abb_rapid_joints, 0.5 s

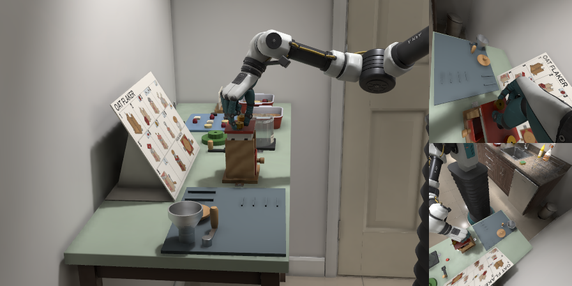R joints 22 50 88 68 -79 -31, 493 -466 171, -1 -1 -100, 86 51 -1, 15, tips 15 26 124, 15 68 125, 7 43 73, -10 40 65, -22 39 59. Torso joints 444. Base. Camera 728 986 609, -10 -94 -32, -99 12 -4
MoveAbsJ [21.9,50.0,88.0,67.8,-79.1,-31.0], vmax, fine, tool0;
g_MoveTo 15.0;
Set_thumb [14.8,25.8,123.8];
Set_index [15.4,68.3,125.5];
Set_middle [6.7,43.2,73.2];
Set_ring [-9.8,39.9,64.8];
Set_little [-21.8,39.5,58.7];
Set_torso [444.2];
Set_base [0.0,0.0,0.0];

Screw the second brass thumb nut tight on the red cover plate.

MoveAbsJ [42.2,41.9,62.9,69.7,-103.7,-74.6], vmax, fine, tool0;
g_MoveTo 0.0;
Set_thumb [14.9,31.4,124.3];
Set_index [15.4,63.3,125.5];
Set_middle [6.6,43.3,73.4];
Set_ring [-9.8,40.2,65.1];
Set_little [-21.6,39.5,58.9];
Set_base [-0.1,-0.1,0.0];
